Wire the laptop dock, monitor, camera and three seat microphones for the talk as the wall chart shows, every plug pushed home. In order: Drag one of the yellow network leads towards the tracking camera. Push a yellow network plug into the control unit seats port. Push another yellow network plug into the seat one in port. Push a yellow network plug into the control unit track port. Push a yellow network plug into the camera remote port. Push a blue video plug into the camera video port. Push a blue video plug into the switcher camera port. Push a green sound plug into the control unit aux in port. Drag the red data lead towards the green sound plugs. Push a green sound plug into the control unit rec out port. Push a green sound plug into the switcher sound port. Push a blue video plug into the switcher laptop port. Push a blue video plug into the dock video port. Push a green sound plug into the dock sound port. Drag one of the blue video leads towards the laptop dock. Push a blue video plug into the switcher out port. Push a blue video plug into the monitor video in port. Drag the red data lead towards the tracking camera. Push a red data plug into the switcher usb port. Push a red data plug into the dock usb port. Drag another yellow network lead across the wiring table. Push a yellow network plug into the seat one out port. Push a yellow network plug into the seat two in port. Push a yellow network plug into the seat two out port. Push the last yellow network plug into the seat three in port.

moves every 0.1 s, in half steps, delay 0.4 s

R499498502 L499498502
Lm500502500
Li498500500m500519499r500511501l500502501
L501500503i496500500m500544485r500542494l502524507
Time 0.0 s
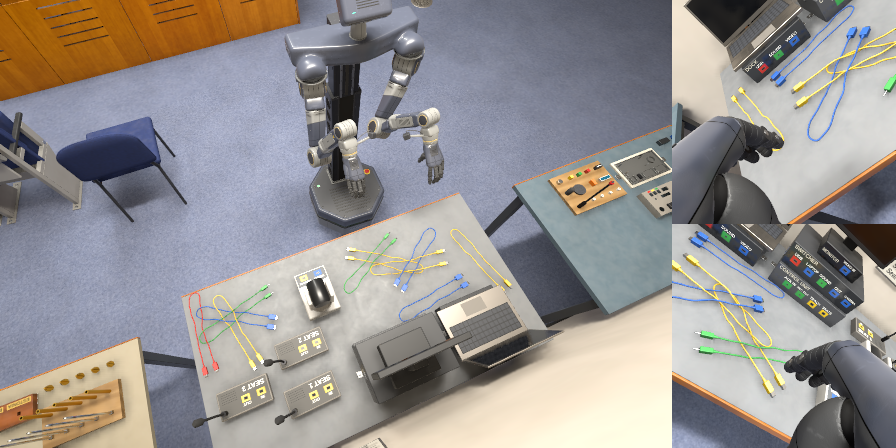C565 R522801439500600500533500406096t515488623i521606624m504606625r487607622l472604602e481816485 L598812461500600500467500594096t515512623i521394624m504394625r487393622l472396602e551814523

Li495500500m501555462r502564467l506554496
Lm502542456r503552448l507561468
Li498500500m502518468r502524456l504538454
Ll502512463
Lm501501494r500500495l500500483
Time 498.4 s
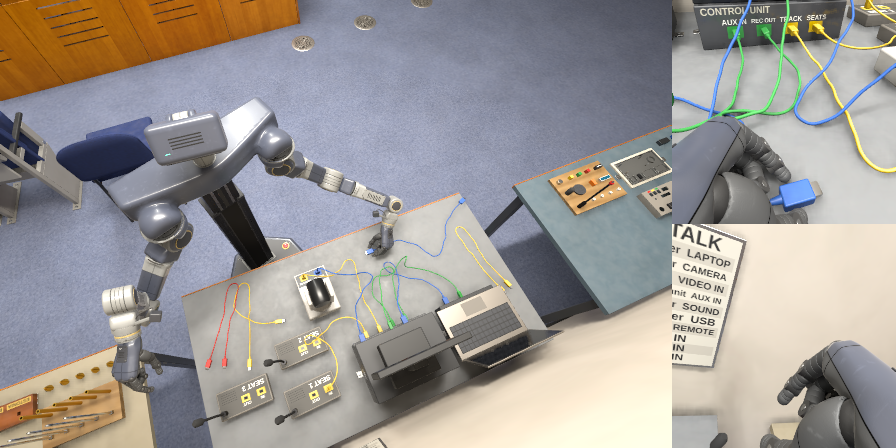C565 R379750253529589463487466407017t515525625i515569626m507543575r490540566l478539560e338786306 L541866389443579477463500593014t515473624i515433626m507456574r490460566l479461560e494801443

Lt501489496i502513495m500500498r500500498l500499498
Lt502480493i504520492m500500497r500500497l501500497
Lt502477492i504521492l501500497
Lt501484495i502514495m500500497r500500497l501500497
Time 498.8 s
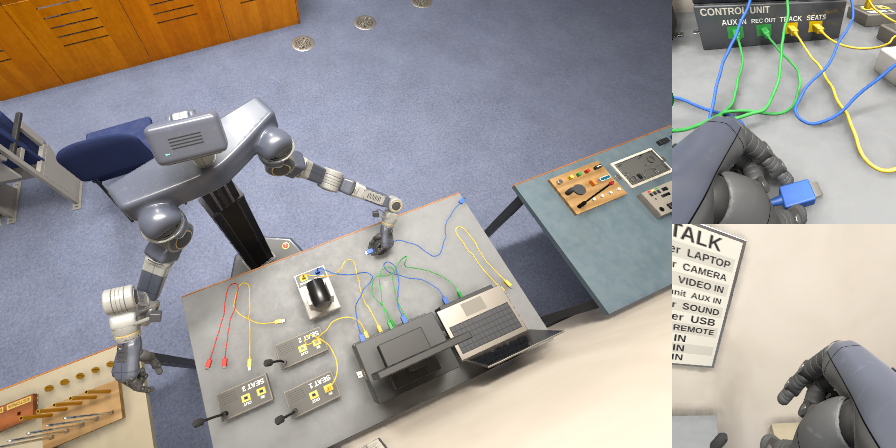C565 R379750253529588463487466407017t515525625i515569626m507543575r490540566l478539560e338786306 L541866389443579477462500593009t515471625i515438627m507456574r490460566l479461560e494801443

Lt500491497i500509497m500500497r500500497
Lm500500497l500500498
Lm500500497r500500497l500500498
Lm500500497l500500498
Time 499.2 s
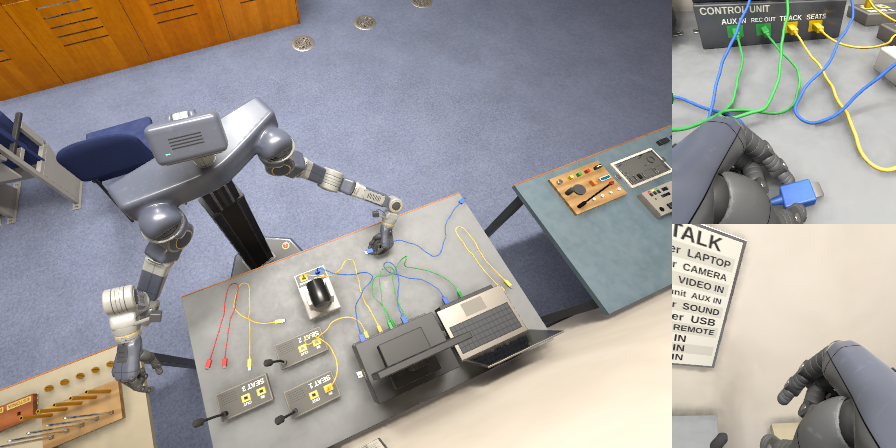C565 R379750253529589463487466407017t515525625i515569626m507543575r490540566l478539560e338786306 L541866390443579477463500593007t516470624i517439625m507456571r490460563l479461557e494801443

L500494500
L500472494t500490498m500500497r500499497l500499498e496500513
L498444487500498500500
L494414473500496500500
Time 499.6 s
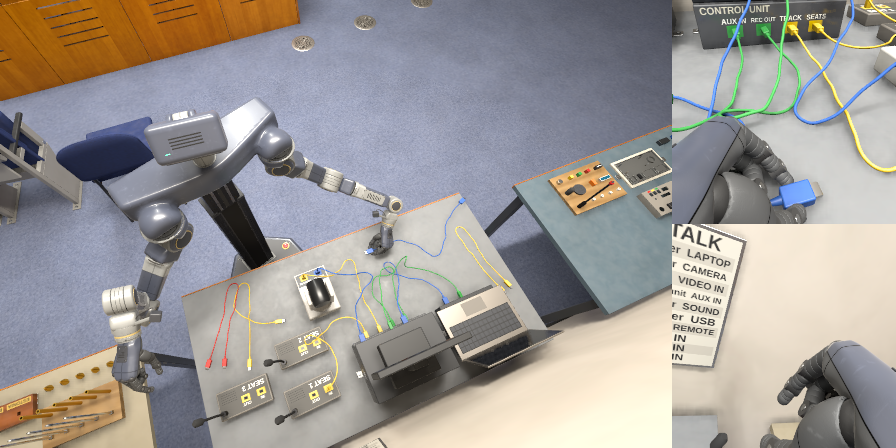C565 R379750253529589463487466407017t515525625i515569626m507543575r490540566l478539560e338786306 L541866389443579477463500593007t516470624i516439625m507456567r490460560l479461554e494801443

L492396460499494502500m500499498r499499499l500499499
L487390448499488502500t501489497i501510497
L486390439499482502500t501490497i501509497r499499499l500499499e486506504
L482394429499478502500t501489497i501510497r500498499e490506499
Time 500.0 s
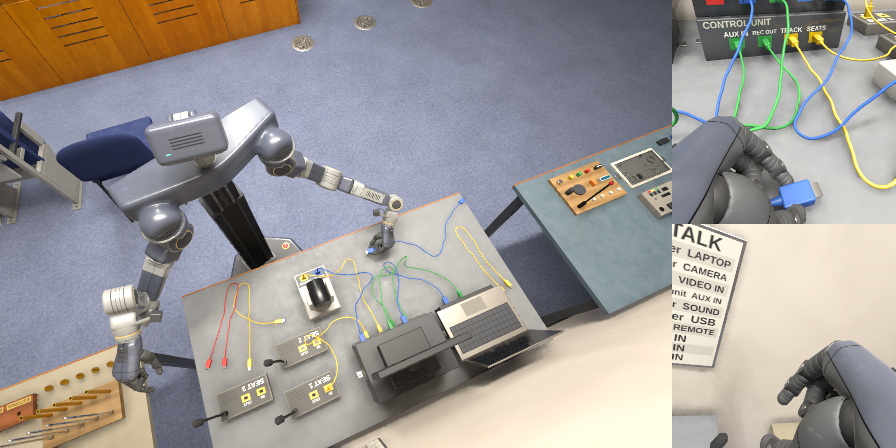C565 R379750253529589463487466407017t515525625i515569626m507543575r490540566l478539560e338786306 L541855386444579476461500592008t515470624i516439625m507456564r490459557l479460552e491803447

L480400423499474502500t502487496i502513496e496504492
L478406418499470502500t502485496i503515495
L477412413499468502500t502483495i503517494
L474418408499464502500t501485496i502515495
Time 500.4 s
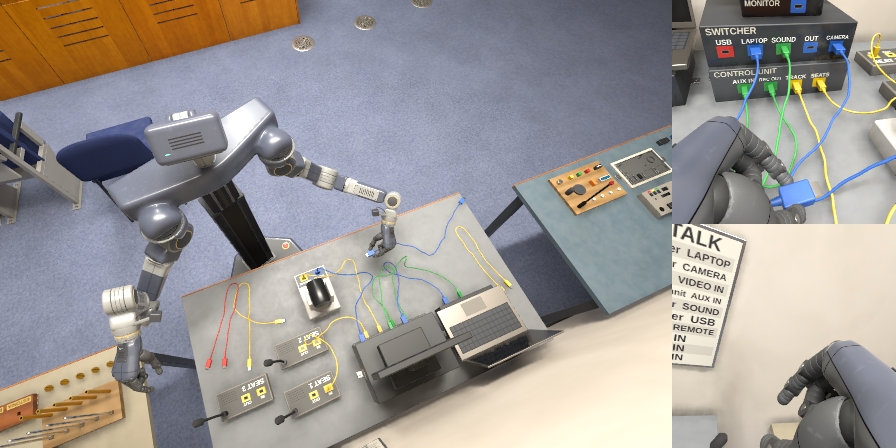C565 R379750253529589463487466407017t515525625i515569626m507543575r490540566l478539560e338786306 L539835375446579471452499588008t515470624i515439625m507455562r490458556l478459551e488804447

L474424404499458502500t501488497i501513496
L475436398499452502500t501491498i501510497
L478450397501446503500t501490497i502511497
L483470402501440503500
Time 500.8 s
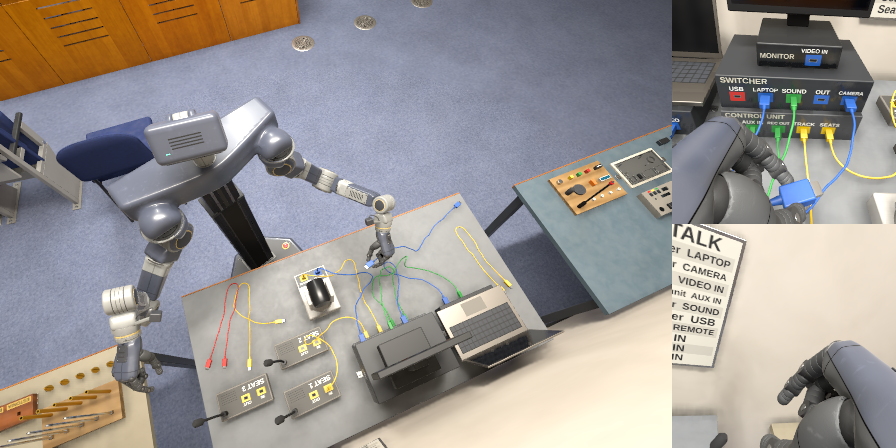C565 R379750253529589463487466407017t515525625i515569626m507543575r490540566l478539560e338786306 L535815356453579460434499575007t516469624i516439625m507455562r490457556l478459551e488805445

L488494410500438500500t501487496i502513496
L499524422499438497500t501485496i502515495e501498429
L508552433499438497500t502483495i503518494e494500433
L517582447501438498500t502481494i503520493e484504436
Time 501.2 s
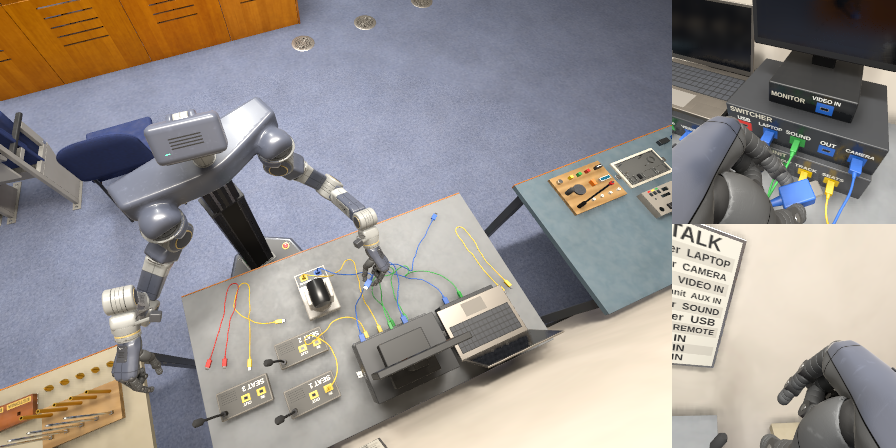C565 R379750253529589463487466407017t515525625i515569626m507543575r490540566l478539560e338786306 L531803333470579446411497546008t516470624i516439626m507455562r490457556l478459551e493804435

L522604457501442498500t502479492i504522491e480502437
L521614460501450498500e480498437
L513610464501458498500e484490436
L503586470501468498500t502479493
